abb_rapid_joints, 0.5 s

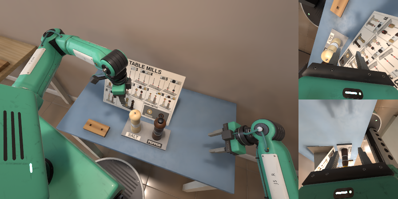R joints 72 71 -63 107 -63 95 -78, 482 -342 182, -22 45 -86, -90 -44 0, 60. L joints 91 34 -74 125 -81 100 -141, 423 85 221, 2 -4 -100, 81 59 -1, 48. Torso joints 573. Base. Camera 158 -213 806, 46 28 -84, 57 -82 4
T_ROB_R: MoveAbsJ [71.8,71.1,-63.2,106.8,-63.0,95.3,-77.7], vmax, fine, tool0;
T_ROB_R: g_MoveTo 59.7;
T_ROB_L: MoveAbsJ [91.2,33.8,-74.3,125.4,-81.2,100.2,-141.3], vmax, fine, tool0;
T_ROB_L: g_MoveTo 47.8;
Set_torso [573.0];
Set_base [0.0,0.0,0.0];

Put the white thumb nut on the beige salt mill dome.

T_ROB_R: MoveAbsJ [71.9,71.1,-63.2,106.8,-63.0,95.4,-77.7], vmax, fine, tool0;
T_ROB_L: MoveAbsJ [89.2,55.1,-73.4,131.7,-82.5,98.9,-136.2], vmax, fine, tool0;
